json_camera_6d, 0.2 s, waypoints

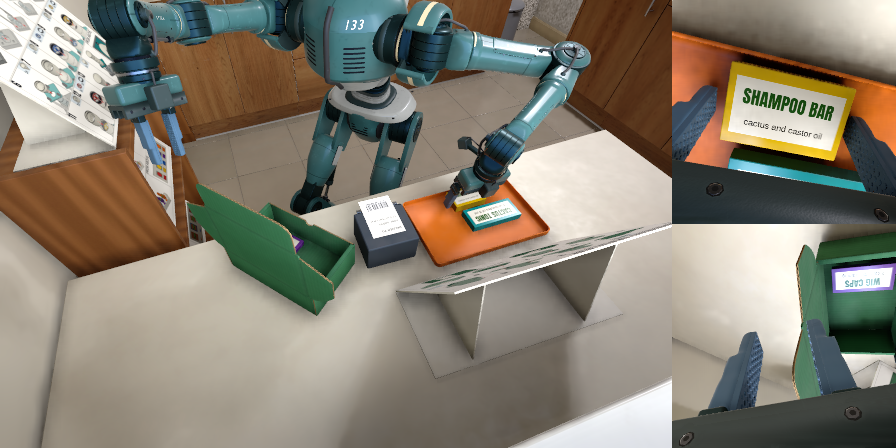R -297 -125 634, 11 86 49, 53 -47 70, 36. L 338 -68 929, -4 43 90, 95 -26 17, 99. Base. Camera 717, -4 -63 -78
{"right": {"position": [-0.297, -0.125, 0.634], "rotation": [-0.838, -0.184, 0.514, 0.534, -0.470, 0.703], "gripper": 0.036}, "left": {"position": [0.338, -0.068, 0.929], "rotation": [-0.311, -0.864, 0.397, 0.950, -0.265, 0.168], "gripper": 0.099}, "base": [0.000, 0.000, 0.000]}

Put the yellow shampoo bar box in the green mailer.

{"right": {"position": [-0.298, -0.125, 0.634], "rotation": [-0.838, -0.184, 0.514, 0.535, -0.469, 0.703], "gripper": 0.036}, "left": {"position": [0.338, -0.068, 0.929], "rotation": [-0.311, -0.864, 0.397, 0.950, -0.265, 0.167], "gripper": 0.080}, "base": [0.000, 0.000, 0.000]}
